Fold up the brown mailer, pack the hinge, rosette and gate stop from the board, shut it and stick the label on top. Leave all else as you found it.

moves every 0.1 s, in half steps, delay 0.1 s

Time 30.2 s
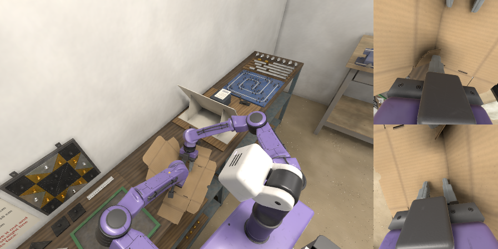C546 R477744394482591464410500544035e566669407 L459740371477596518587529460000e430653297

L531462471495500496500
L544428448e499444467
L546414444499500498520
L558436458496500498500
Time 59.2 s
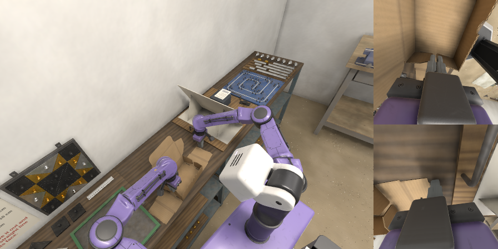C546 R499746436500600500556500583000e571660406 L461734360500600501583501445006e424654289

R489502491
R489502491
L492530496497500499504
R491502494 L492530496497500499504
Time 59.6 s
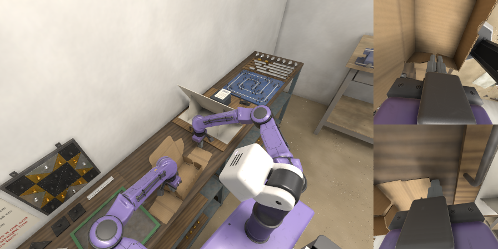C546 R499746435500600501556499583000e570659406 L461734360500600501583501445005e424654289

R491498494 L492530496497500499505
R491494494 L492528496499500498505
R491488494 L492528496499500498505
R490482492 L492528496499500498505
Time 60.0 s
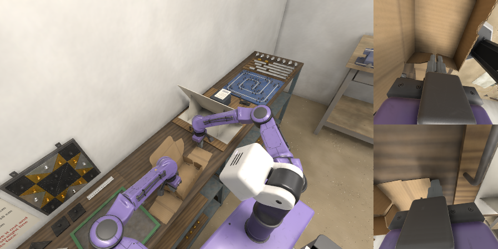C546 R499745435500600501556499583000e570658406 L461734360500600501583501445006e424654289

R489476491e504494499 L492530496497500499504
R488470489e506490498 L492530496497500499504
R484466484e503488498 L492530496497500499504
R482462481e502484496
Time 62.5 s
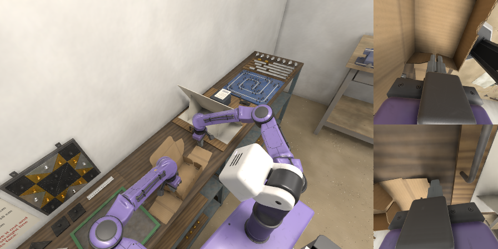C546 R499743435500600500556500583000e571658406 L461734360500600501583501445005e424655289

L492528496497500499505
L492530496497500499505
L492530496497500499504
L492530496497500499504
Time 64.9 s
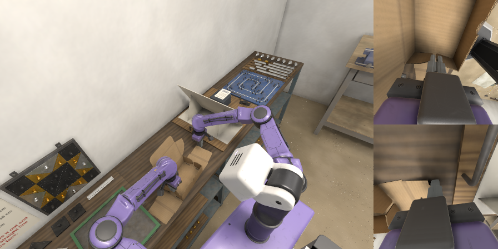C546 R498746435500600500556500583000e570660406 L461734360500600501583501445005e424654289

R487480487 L492528496497500499504
R484470484 L492528496497500499505
R481462479499500503500 L492528496497500499505
R475458471500500507500 L492530496497500499504
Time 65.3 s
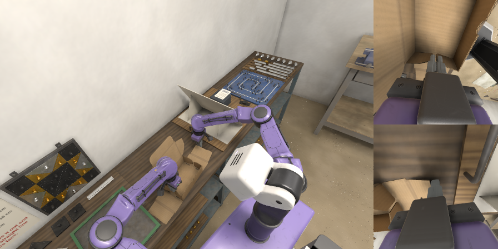C546 R497742434500600501555499583000e570657405 L461734360500600501583501445006e424654289

R468460461500500514518 L492530496497500499504
R461474447500500517500e520488498 L492528496497500499505
R453496435498500518525e514496500 L492528496497500499505
R465522456504500512500e504506502 L492530496497500499504
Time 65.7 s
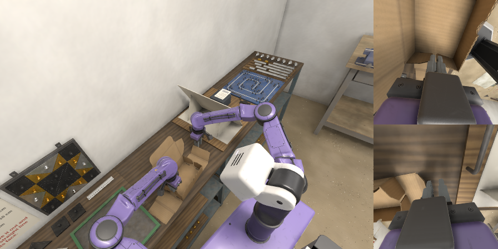C546 R494735428493600501555503583030e573654405 L461734360500600501583501445006e424654289

R484538484509500506500 L492528496497500499504
R502550511511500502500 L492528496497500499505
R511558524510500500500 L492528496497500499505
R509550523 L492528496497500499505
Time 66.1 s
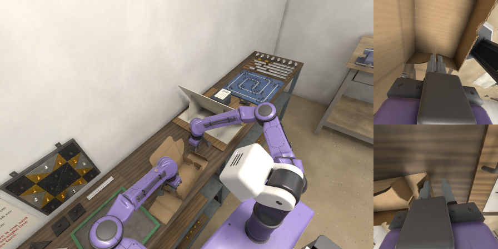C546 R491740424489599506555501583030e573655405 L461734360500600501583501445006e424654289

R503540512 L492530496497500499504
R494520499 L491530494497500499504
R488510489 L491530494497500499504
R485504486 L491528494497500499505
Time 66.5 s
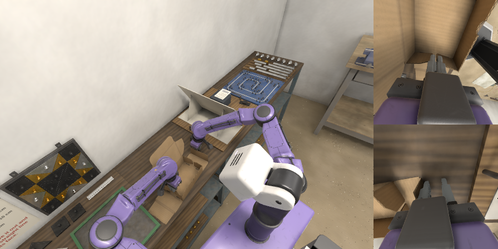C546 R492746426488599508555500583030e572657405 L461734360500600501583500445005e424654289

R485500486500500500500 L492528496497500499505
R489496491499500506500 L492528496497500499505
R490492492498500511500 L492528496497500499505
R490488492498500521500e544510504 L492528496498500501505
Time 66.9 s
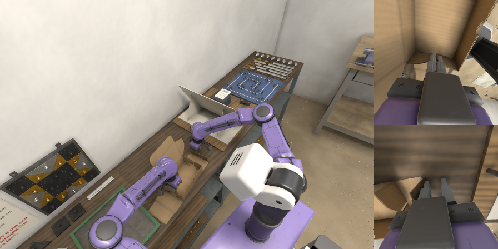C546 R492746425487599508555500583029e573656405 L461734360500600501583500445006e424654289

R490482492496502529500e563514503 L492530496498500501504
R489478491494502538500e579520502 L492530496498500501504
R490474490492504542500 L492528496499500498505
R488472486490504546500 L492528496499500498505
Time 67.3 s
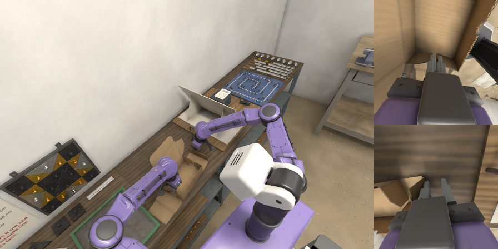C546 R491743425472596507555510583029e584659406 L461734361499600501583501445006e424654289

R487472485488506550500 L492528496499500498504
R485472479486508551500 L493528493497500499504
R483472475486510551500 L493528493497500499504
R481474472488512550500 L493528493497500499504
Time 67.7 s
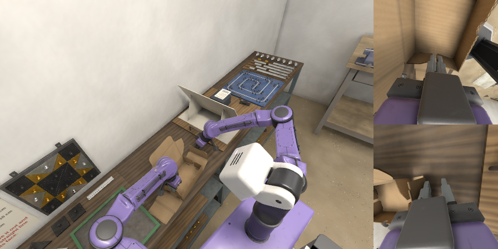C546 R490738423448585504554528580029e597663404 L461734361500600501583501445006e424654289

R477474467490512546500
R475476464491512540500
R477480467493510532500
R494498492498508521500
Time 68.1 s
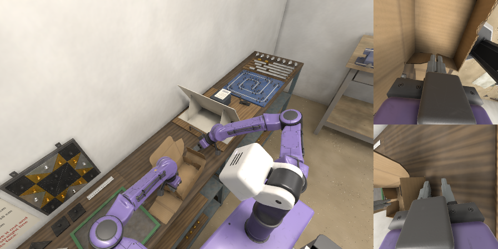C546 R487734418429571505550545574030e604667402 L461734360500600501583501445006e424654289

R514514524504506509500 L494528495497500499504
R530520547509504503500 L494528495497500499504
R534512557512502499500 L492528496497500499505
R524488542513502501500 L494526495497500499505
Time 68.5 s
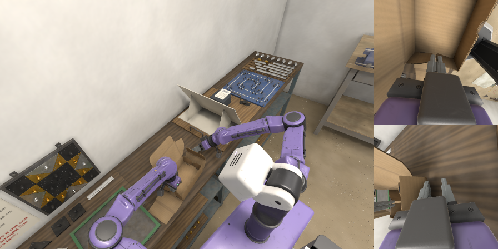C546 R490735421425566509549547574030e608669400 L460735360500600501584500445005e424654289

R510470522511504502500 L494528495497500499505
R489466491505504504500e513504494 L494526495498500501505
R473472468498502504500 L494528495498500501504
R464482454492500506500 L495528496498500501504
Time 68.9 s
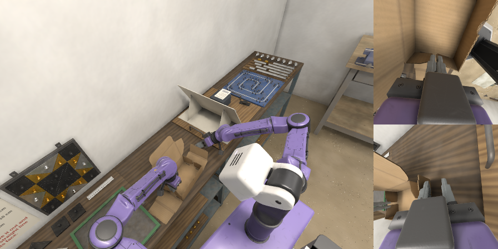C546 R492731424424564513550544575030e611669399 L461734360500600501584501445006e424654289

R460486450490500507508 L495528496497500499504
R463490450492500506500 L495528496497500499505
R464492452493500505513 L495526496497500499505
R467498455 L495528496497500499504
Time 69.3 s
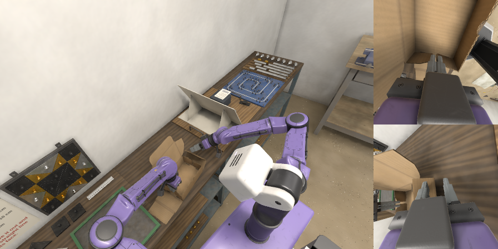C546 R487728416422562511548548573045e608668400 L461734360500600501584501445006e424654289

R469502458496500501506 L495528496497500499504
R477504470 L495526496499500498505
L494526495499500498505
R491504494 L494526495499500498505
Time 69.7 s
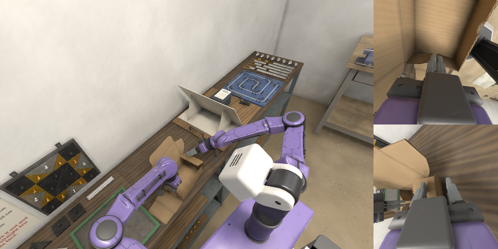C546 R483727410422561510548550572050e605668402 L461734360500600501584501445006e424654289

R494504499 L494528495497500499505
L494528495497500499504
L494528495497500499504
L495526496497500499505
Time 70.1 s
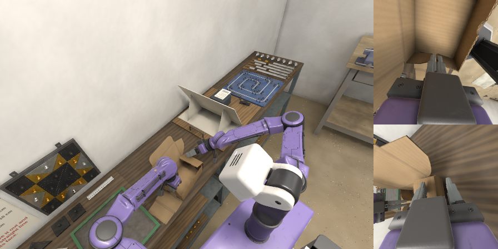C546 R482728409421561510548551572050e605668402 L461735360500600501584500445005e424654289

L495526496497502499505
L495528496497502499505
L495528496497500499504
L494528495498500501504
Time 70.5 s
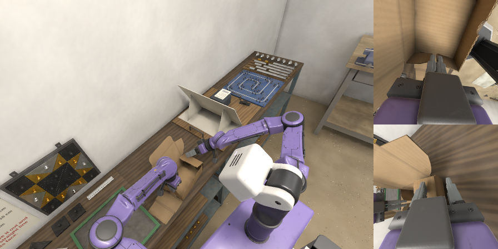C546 R482728409421561510548551572051e605668402 L461735360500600501583500445005e424654289

hold
hold
hold
R490506492513498491500
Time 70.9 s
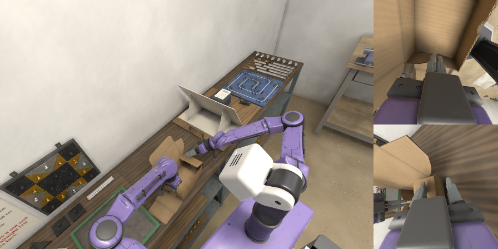C546 R482728409421561510548551572051e605668402 L460734360499600501584501445006e424654289

R485508486525498483496 L495528496497500499504
R480510478535498476500 L495528496497500499504
R477510477538500474496 L495526496497500499505
R475512474538500474500 L495524496497500499505
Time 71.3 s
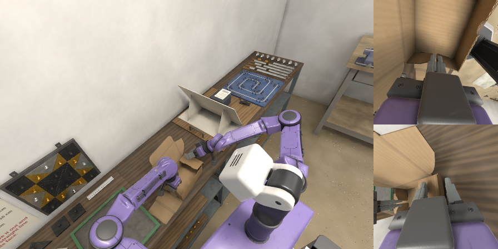C546 R480729406428567518552534578043e599666404 L460734360499600501584501445005e424654289

R475512474539500476495 L495522496497500499505
R480518478539500476500 L495520496499500498504
R485522486537500477496 L495520496499500498504
R492530496528500481500 L495520496499500498504
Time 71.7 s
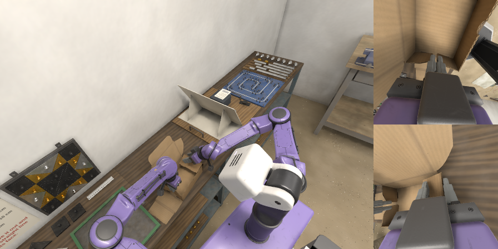C546 R477730402437570533555510583034e587663406 L460734360500600501584501445007e424654289

R497534502518500488496e465510505 L495520496497500499504
R500538507 L495520496497502499503
R503542508502500496494 L495520496497502499503
R505542511 L495522496497502499503
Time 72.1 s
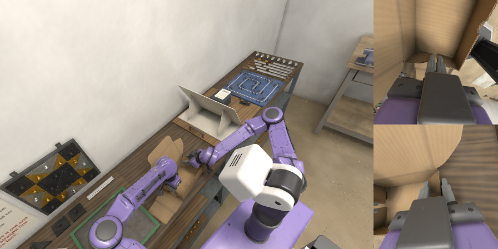C546 R478734403440570540555500584026e583664407 L460734360500600501583501445007e424654289

R505542511498500497488 L495522496499500498503
R505534514 L495522496499500498504
L496522498499500498504
L496522498497500499503
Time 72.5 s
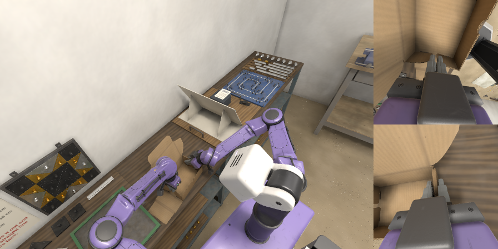C546 R479738404440570539554500584016e584666407 L460734360500600501584500445007e424654288

R498514504 L496522498497500499503
L496522498498500501504
L496522498498502501504
L496522498498500501503
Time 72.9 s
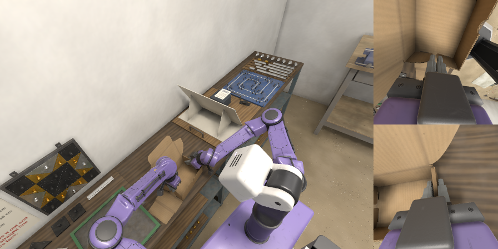C546 R479739404441570539555500584015e584666407 L460734360500600501584501445007e424654288

L496522498497500499503
L495522496497500499503
L496522498497500499503
L496522498499500498503e494518502
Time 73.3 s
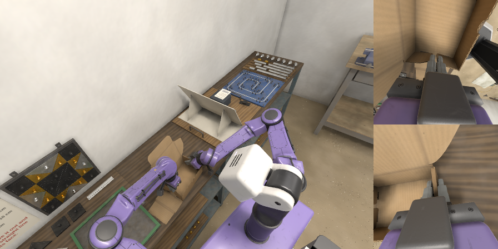C546 R479739404441571539555500584015e584666407 L460734360500600501584500445006e424653289

L496522498500500500504
L496522498500500500504
L496522498498500501503
L496522498497500499503
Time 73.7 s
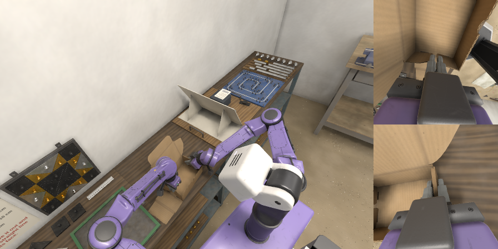C546 R479739404441571539555500584015e583666407 L460734360500600501584501445006e424654288

L496522498497500499504
L496522498497500499504
L496522498497500499503
L496522498497500499503
L496522498499500498503
L496522498500500500504
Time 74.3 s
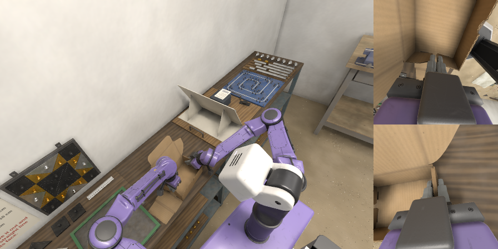C546 R479739404441571539555499584015e583666407 L460734360500600500583500445006e424654289

L496522498500500500504
L495522496498500501503
L495522496497500499503
L495522496497500499504
L496522498497500499504
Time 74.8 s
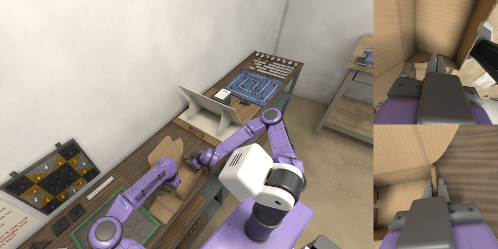C546 R479739404441571539555500584015e583666407 L460734360500600501584501445007e424654288

L496522498497500499503
L496522498498500501503
L496522498498500501504
L496522498498500501504
L496522498499500498503
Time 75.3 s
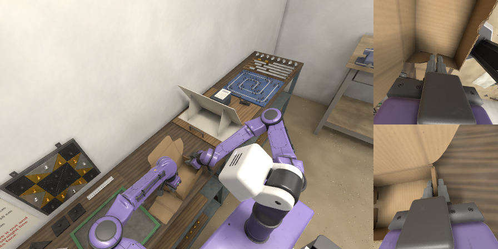C546 R479739404441571539555499584015e583666407 L460734360500600501583501445007e424654289

L496522498499500498503
L495522496499500498504
L495522496497500499504
L495522496497500499503
L495522496498500501503
R498508504500500500497 L496518498498500501504
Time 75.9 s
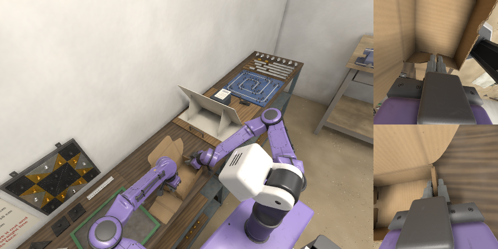C546 R479739404441571539555499584015e583666407 L460734360500600501584500445006e424654288

R498512504500500500496 L496514498498500501504
R498512504500500500508 L496510498497502499503
L496504498497500499504
L496502498500500500504
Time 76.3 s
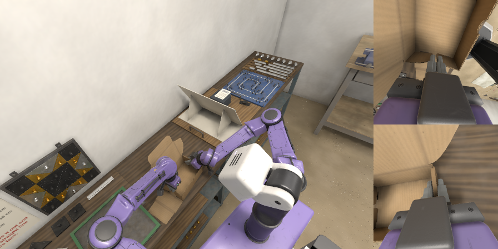C546 R479739404441570540555499584014e583667407 L460734360500600500584500445006e424654289

L496502498500500500504
R499514503 L496502498500500500504
R499524503 L496502498498502501504
R499534503 L497502499498502501504
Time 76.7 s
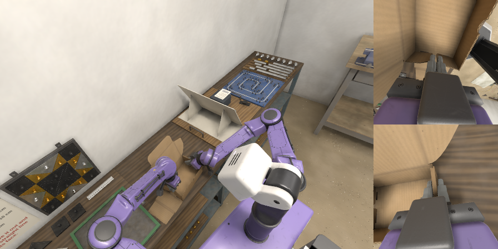C546 R478740404441570540555499584014e583667407 L460734360501600500584499445006e424654288

R499542503 L497502499499502503504
R499544503 L497502499501500502503
R498542504498498501500 L496506501501500502497
R498538504
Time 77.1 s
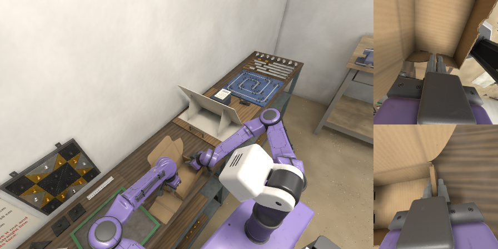C546 R479741404443572539555499583015e582666407 L460733359500600501584500445000e424654288

L496504505498500501507
R496532505
R496524505
R496522505 L499506503499500498500
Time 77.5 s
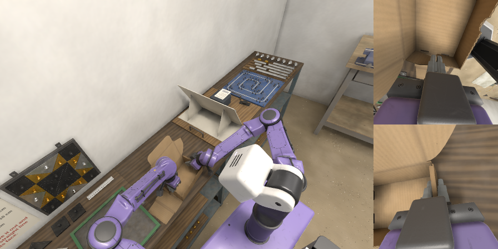C546 R479742404444573538555499583014e582666407 L460733359499600500584501445004e424653288

hold
L499506503
hold
hold
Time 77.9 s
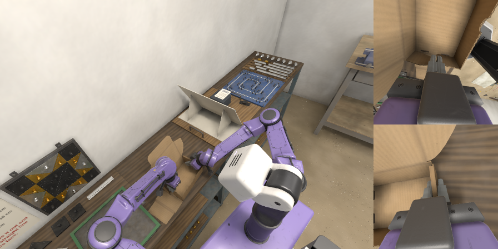C546 R479742404443573538555500583014e582666407 L460733360500600500584500445004e424653288

R496514505 L499504503
R496508505 L499502503
R496500505 L499500503
R496494505
R496494505
hold
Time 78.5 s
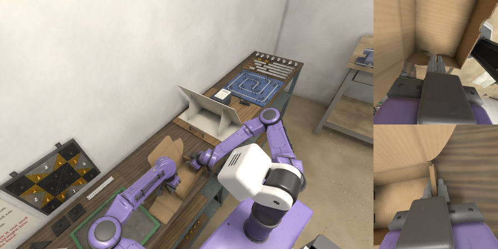C546 R479741404443572538555500583014e583666407 L460733360500600500584500445004e424653288

R498508501 L500502500
R498516501
R498524501
R499530503
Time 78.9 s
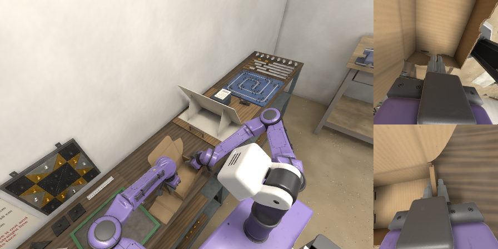C546 R478741404442572539555500584014e583666407 L460733360500600500584500445004e424653288

R499538503
R499542503
R499540503
hold
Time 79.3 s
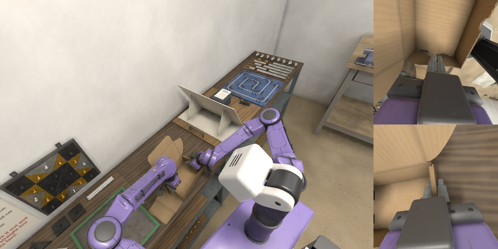C546 R479742404443573538555499584014e582666407 L460733359500600500584500445004e424653288

hold
hold
R498528504
R498520504
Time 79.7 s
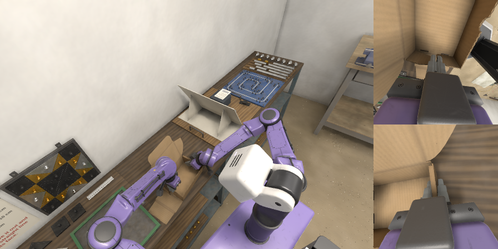C546 R479742404444574537555500584014e582666407 L460733359500600500584500445004e424653288

R498518504
hold
hold
hold
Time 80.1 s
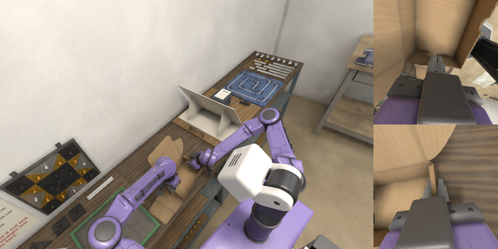C546 R479742404444574537555500584014e582666407 L460733360500600500584500445004e424653288

R498516504506500508504 L499478503
R498514504 L499454503e500482490
R498512504 L494440502500492500500
R501510504 L487444502500478500500
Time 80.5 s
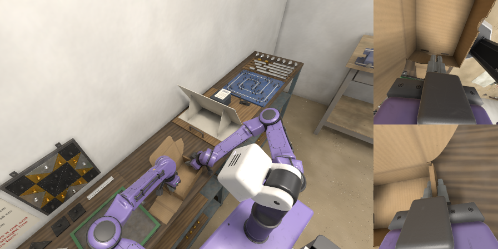C546 R479742404444573538555499583013e582666407 L460729360500600500584500445004e424651287

R510510510503506508500 L477466501500456500500
R521510517503514508500 L466484504500436500500e504476488
R537510526505522507500 L461498503500422500500e504480488
R548512530503526505500 L458504502500414500500e503482491
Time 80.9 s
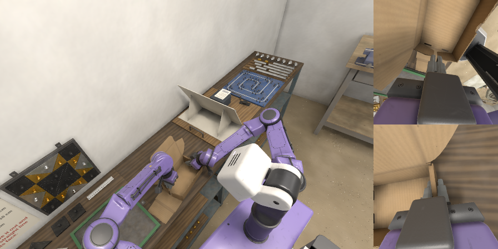C546 R480742405444573540559500581013e584667407 L456724359500600500594500467004e425647285

R554512533505530504500 L458506502500412500500e505480489
R554512533505530504500 L457506501499412498500e506480491
R548516530505526504500 L455506502500414500500e507480493
R540520526505520504500 L454508500500414500500e505482494
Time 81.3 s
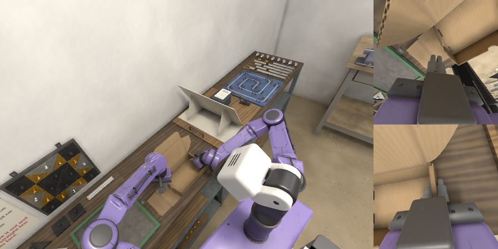C546 R488741409451572549571500571013e588668407 L449724359500600500599500514004e426643283

R528522520504512502500 L451512500498414501500e505484494
R517522515505506504500 L447520497498418501505e501492494
L434536492500438500505
L421552484500464500497
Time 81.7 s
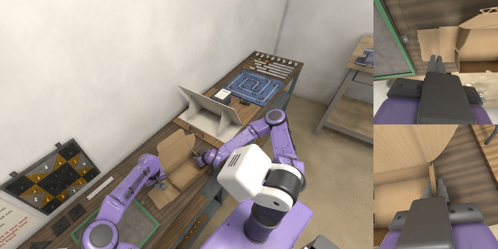C546 R491742411456573552576500565013e589668406 L441726359500600500582500557008e426642282

L408570476500484500500
L403578472500496500497
L426562478
L458536488e484526487
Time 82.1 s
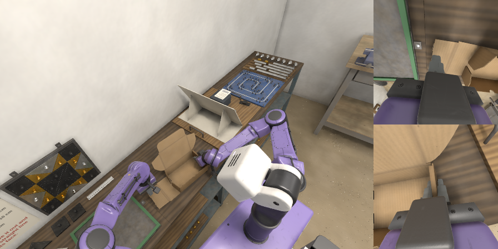C546 R491742411456573552576500564013e589668406 L427737355500600500575499566000e421648279

L486514497498500501500e494512495
hold
hold
hold
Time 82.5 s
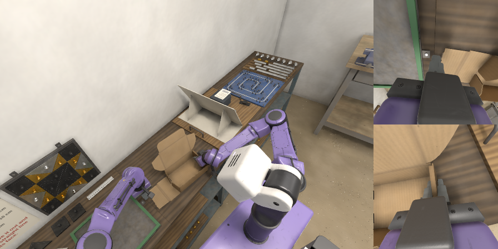C546 R491742411456573552577500564013e589668406 L424740354500600500575500566000e421649278

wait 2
L501500504500500500500
L500500507
L501500509
hold
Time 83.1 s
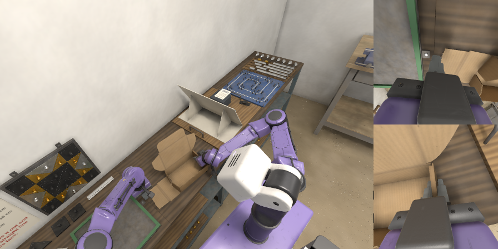C546 R491742411456573552576500565013e589668406 L424739354500600500575500566000e421649278

hold
hold
hold
L496522508500502500500
L495540513500506500500
